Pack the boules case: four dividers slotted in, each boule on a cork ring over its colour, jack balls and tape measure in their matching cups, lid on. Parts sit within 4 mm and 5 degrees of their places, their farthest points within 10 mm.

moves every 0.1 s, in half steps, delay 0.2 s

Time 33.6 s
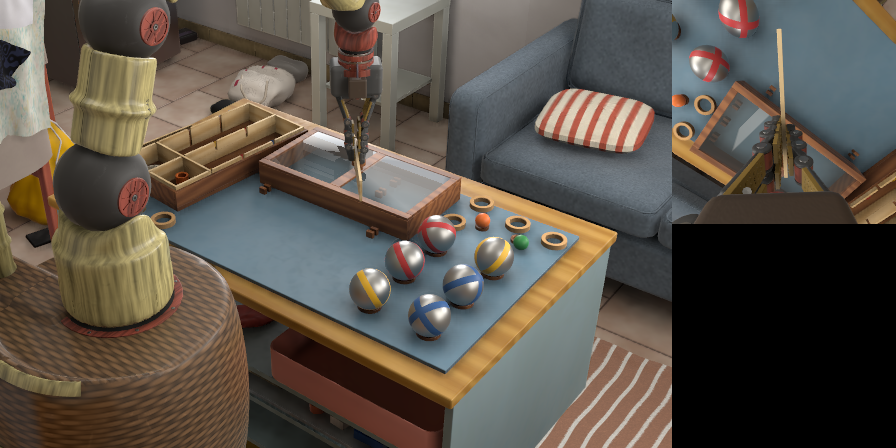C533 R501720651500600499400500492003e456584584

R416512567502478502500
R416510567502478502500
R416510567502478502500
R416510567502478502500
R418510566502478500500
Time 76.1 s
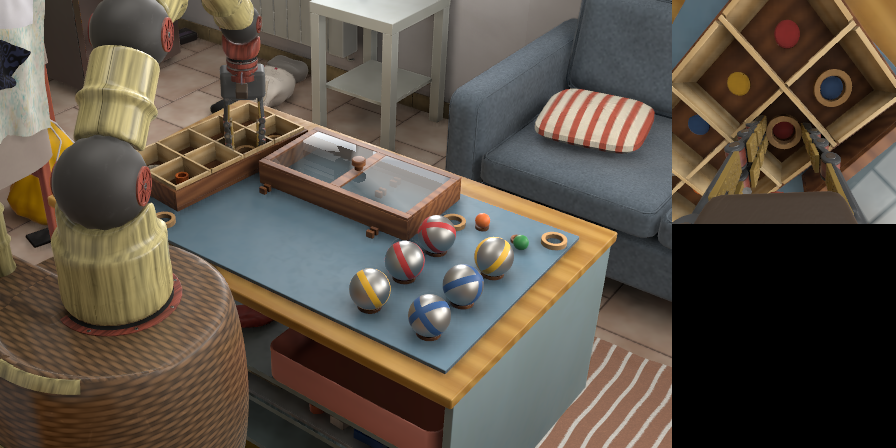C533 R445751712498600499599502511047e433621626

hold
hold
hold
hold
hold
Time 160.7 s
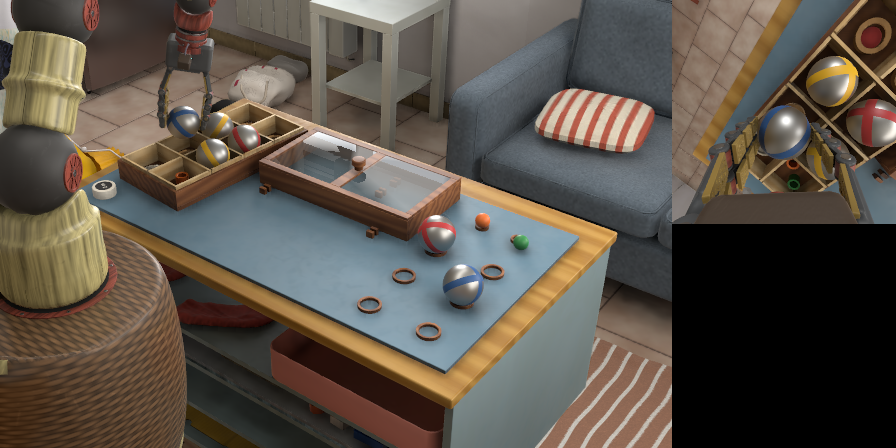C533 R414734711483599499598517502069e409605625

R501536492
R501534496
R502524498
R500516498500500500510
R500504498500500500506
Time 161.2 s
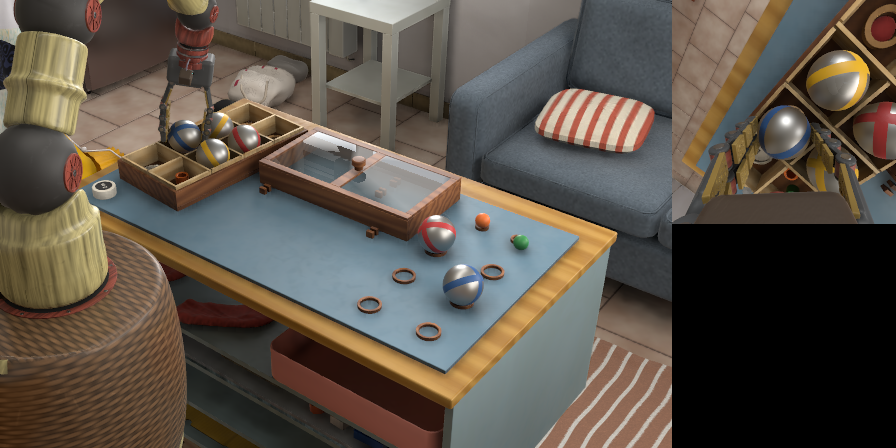C533 R414742710483599499598517502069e409610628

hold
hold
hold
hold
hold
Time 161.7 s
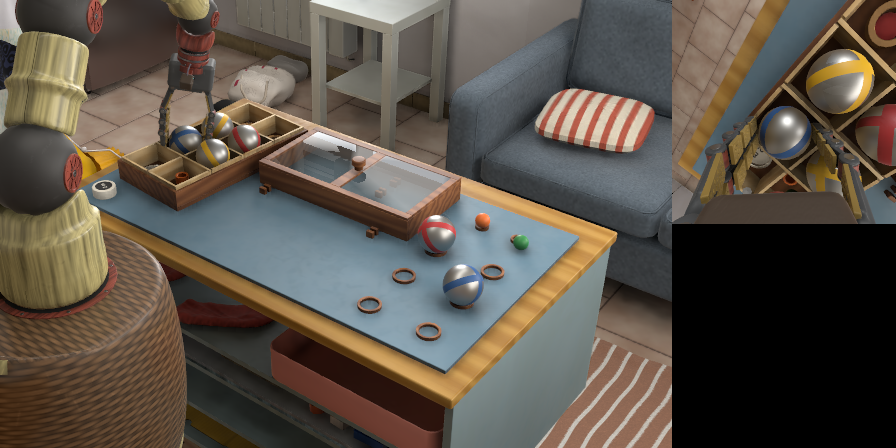C533 R414745711483598499598517502075e409612629

hold
R504476497
R508450497
R508416497
R509404490500500500510
R533424468
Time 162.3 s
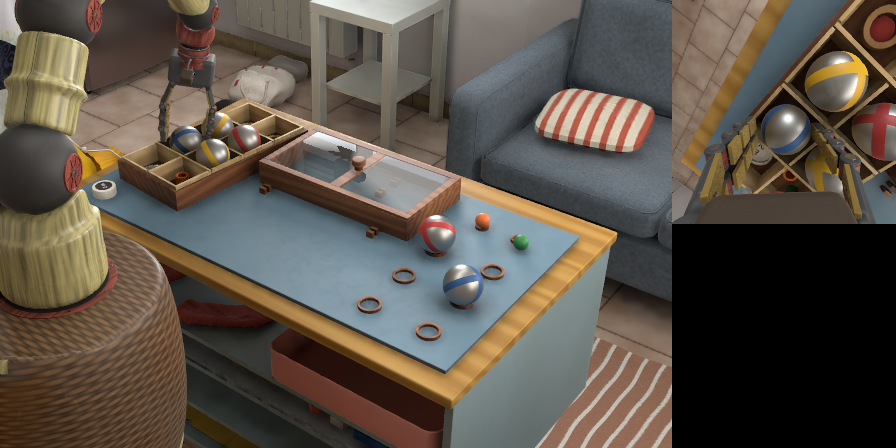C533 R414740711483598499598517502075e409609627

R563458441
R583486426
R587496423
R584502421
R582502422
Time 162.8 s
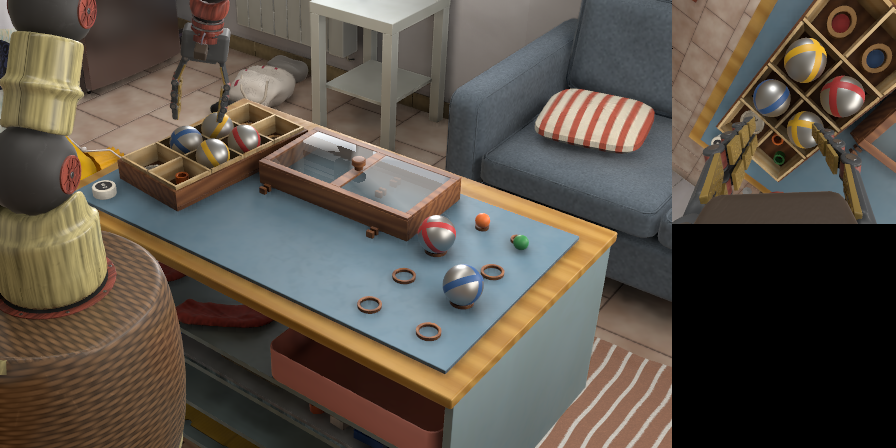C533 R426725701483598499598517502079e414597617

R584502421
R584502421
R584502421
R587502423
R587502423
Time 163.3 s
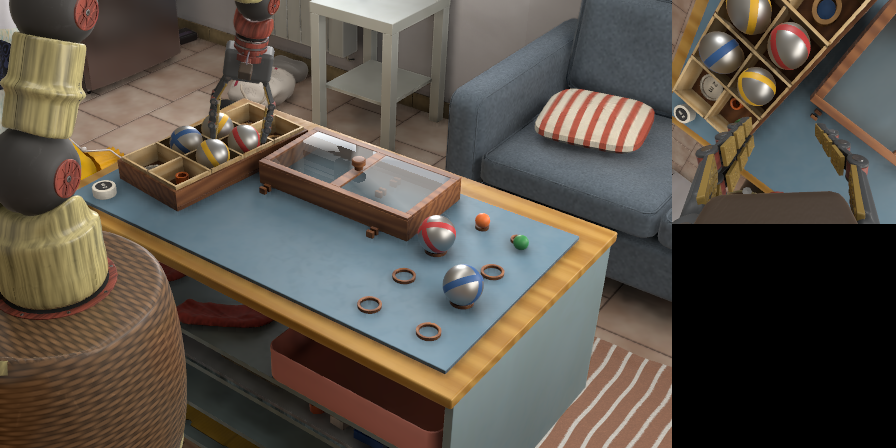C533 R448727680482598499598518502085e424592606

R585502423
R583502424
R582502422
R585502423
R585502423
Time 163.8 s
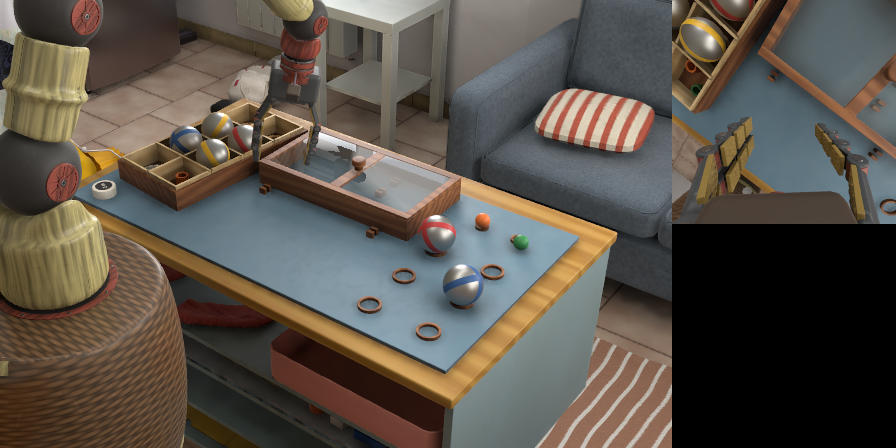C533 R469728662482598499598518502085e435590597

R585502423
R585502423
R585502423
R585502423
R583502424
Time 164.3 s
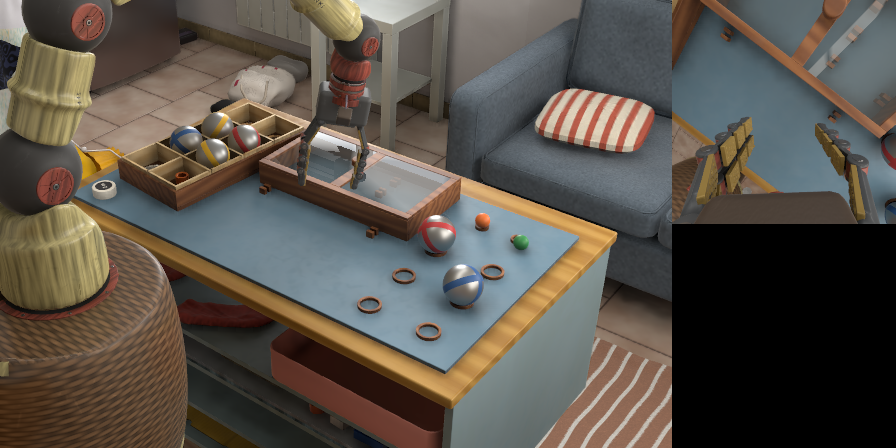C533 R491729642482598499598518502085e446591587

R583502426
R583502426
R583502426
R581502424
R581500426
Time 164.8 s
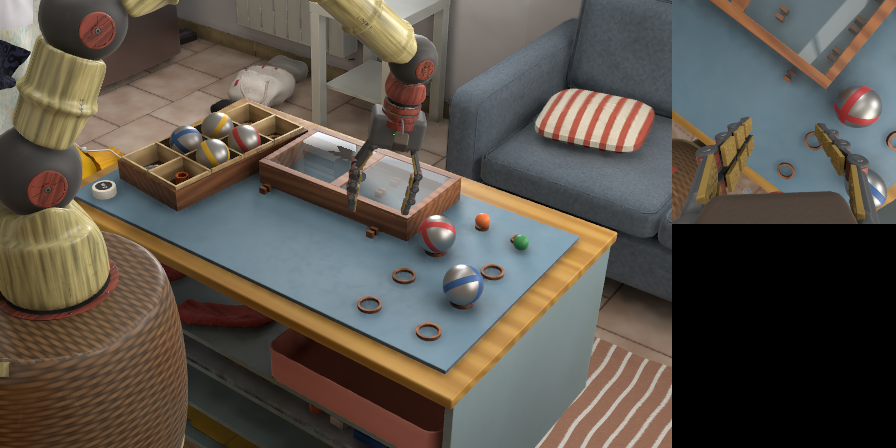C533 R516730619482598500598518502085e458595578

R581500426
R581502426
R581506426
R575510429
R554520449
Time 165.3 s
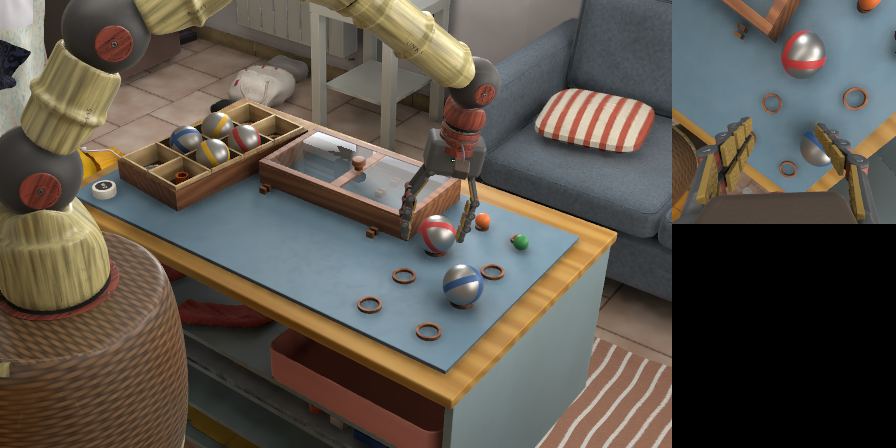C533 R539732599481598500598519502085e471602569

R531528469
R510520488
hold
R496494501
hold
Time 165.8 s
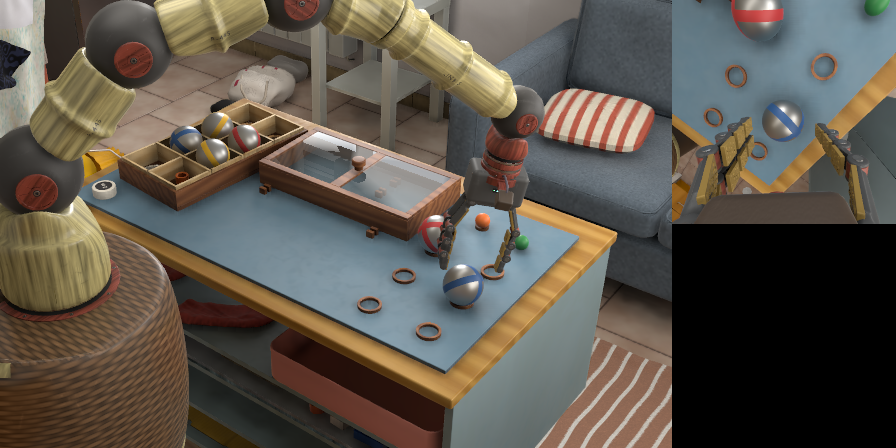C533 R552738587481598500598519502085e480611564

hold
hold
hold
R494496501
hold
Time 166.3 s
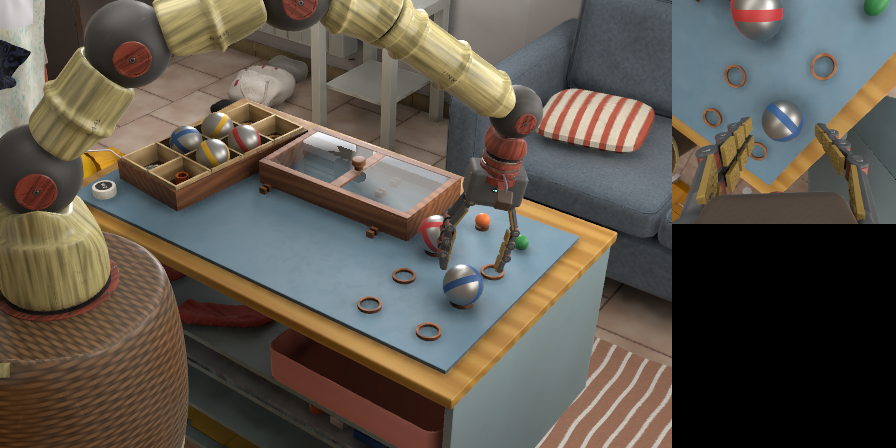C533 R552737587482598499598518502085e479611564

hold
hold
R496510499
R491526497502500500500
R488538498
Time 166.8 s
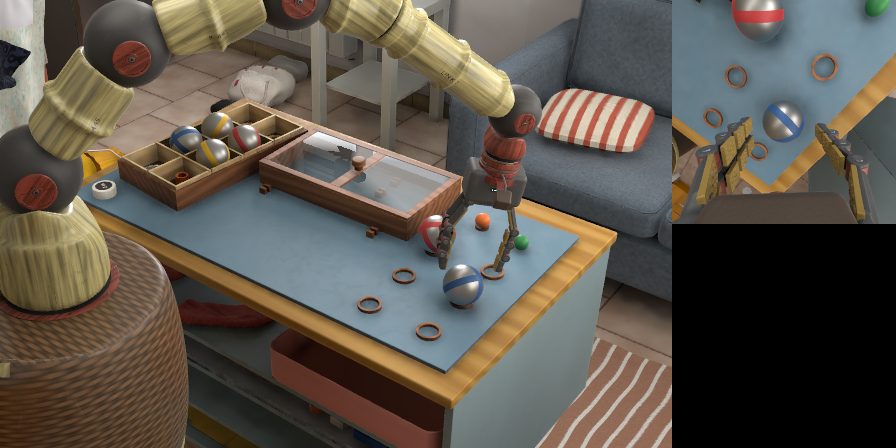C533 R551737587482598499598518502085e479610564

R490538500
R490532500
R492520499500500498474
R494510499
hold
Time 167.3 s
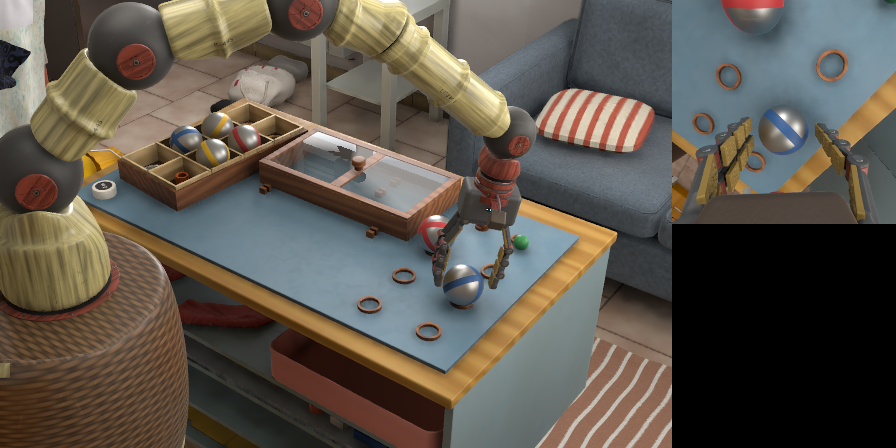C533 R550747587482598500598518502085e481615564

R498498500
hold
hold
hold
hold
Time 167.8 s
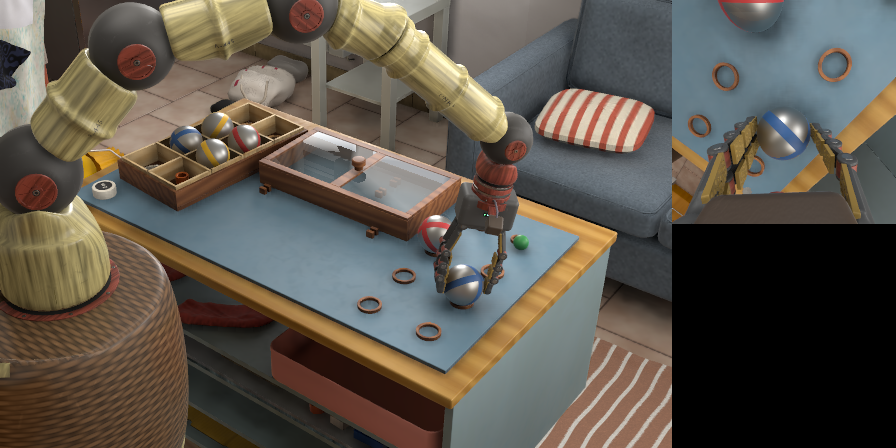C533 R549749587483598500598517502071e481615565

hold
R498476498
R494454503
R482428523500500500500
R465414548
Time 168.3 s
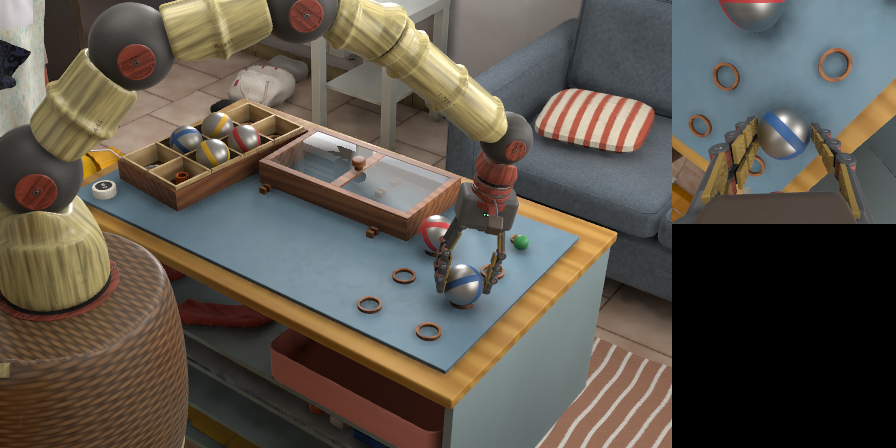C533 R549748587482598500598518502069e481615564

R451428571
R443452586
R438474593
R440482593
R438488591
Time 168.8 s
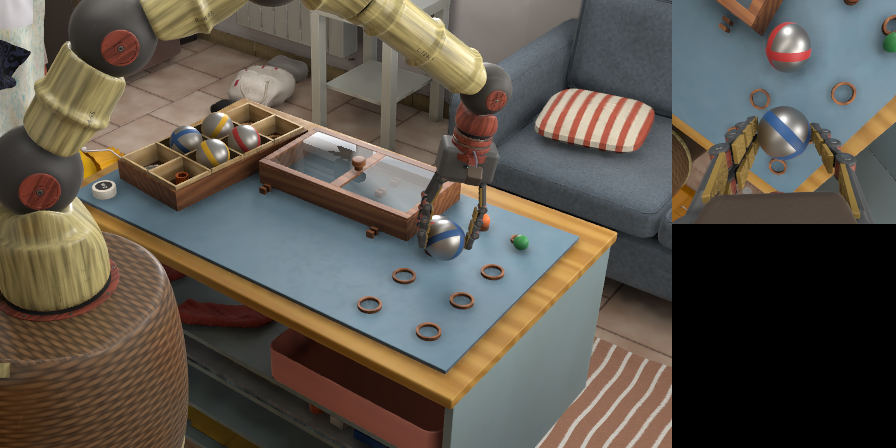C533 R540733601483599499598517502069e472604570

R436490592
R436490594
R436492594
R438492593
R438492591
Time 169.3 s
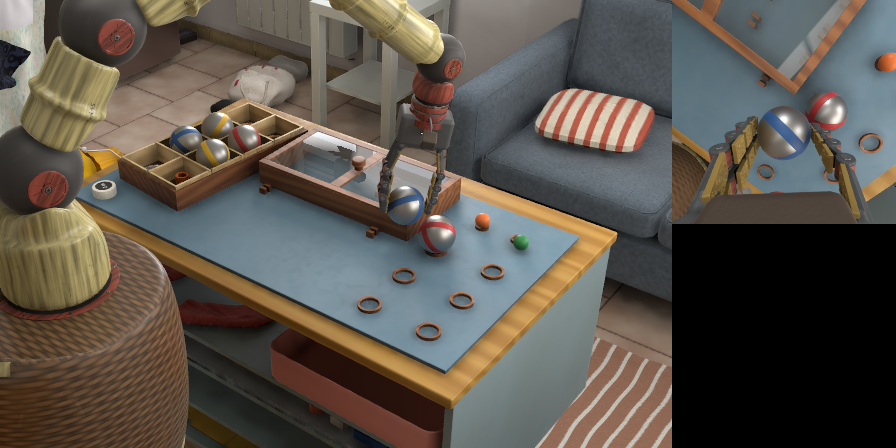C533 R524731626483598499598517502069e463601582

R438492591
R436492592
R436492592
R436492594
R438492593
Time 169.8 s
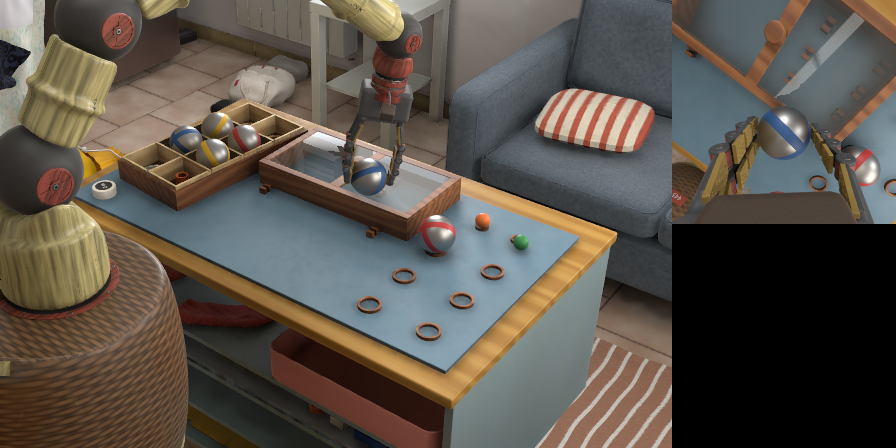C533 R508731651483598499598517502069e455602595

R438492591
R440492591
R440492591
R440492591
R440492591
